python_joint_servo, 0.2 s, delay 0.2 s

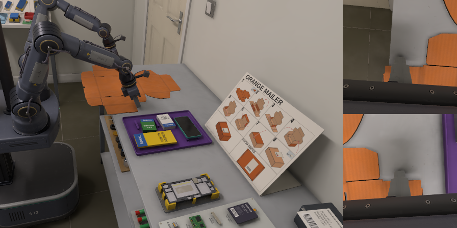R joints -7 21 -4 97 -27 44 15, 539 -234 795, 36 1 -93, 2 -100 0, 0. L joints 1 20 7 98 -33 46 21, 531 236 795, 35 1 -94, 1 -100 0, 0. Torso joints 285. Base. Camera 229 -1300 1479, 35 76 -54, 93 -34 12
right.servo_j([-0.116, 0.367, -0.066, 1.690, -0.463, 0.768, 0.262])
right.gripper.move(0.000)
left.servo_j([0.021, 0.355, 0.114, 1.708, -0.568, 0.810, 0.371])
left.gripper.move(0.000)
torso.move(0.285)
base.move(0.000, 0.000, 0.000)

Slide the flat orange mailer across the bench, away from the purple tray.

right.servo_j([-0.134, 0.312, -0.070, 1.775, -0.473, 0.767, 0.289])
left.servo_j([0.031, 0.287, 0.110, 1.799, -0.563, 0.790, 0.370])
